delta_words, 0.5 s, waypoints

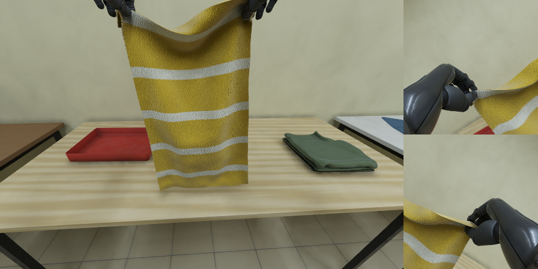R 87 -55 373, -19 73 66, -13 -68 72, 0, tips 18 48 122, 21 59 127, 3 53 124, -13 49 122, -27 51 109. L -144 -55 361, 12 73 67, -5 68 -73, 0, tips 19 -47 121, 22 -60 126, 4 -53 124, -13 -50 122, -27 -53 110. Base. Head -3 20. Camera 483, 0 50 87, 100 0 0

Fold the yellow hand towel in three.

R left 3 away 1 tipaway 0t504532480i498472487m502490495r500501500l499501500 L left 2 down 1 away 1 cw 1t502468479i497527488m500508496r500500500l500499500 B500501501
